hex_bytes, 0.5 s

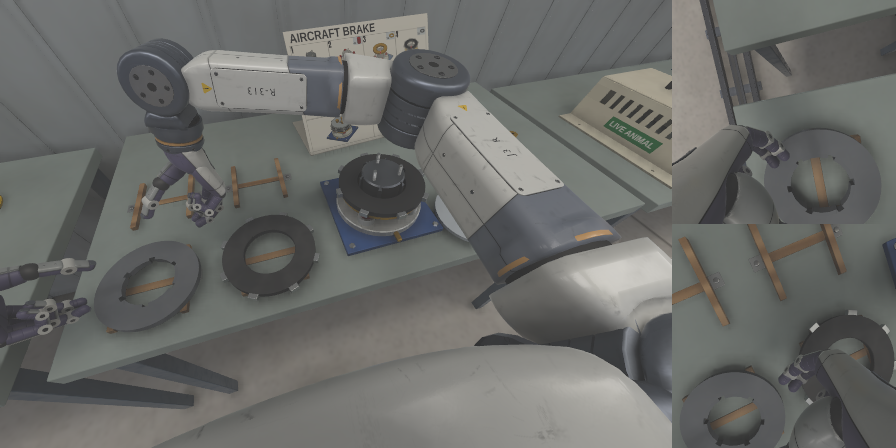R -277 342 280, -55 64 -53, 46 76 46, 70, tips 15 4 125, 23 89 126, 7 89 125, -10 40 66, -22 39 60. L -395 372 160, 55 64 54, 46 -77 44, 70, tips 15 -4 124, 24 -89 126, 6 -89 125, -10 -40 66, -21 -39 60. Base. Head -17 53. Camera 476, 0 80 61, 100 0 0

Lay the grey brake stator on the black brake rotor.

8708B29977F37A17C845F8008008008008008008008008008008008008008008008376FC7727F984D79B478800800800800800800800800800800800800800800800800800800800800
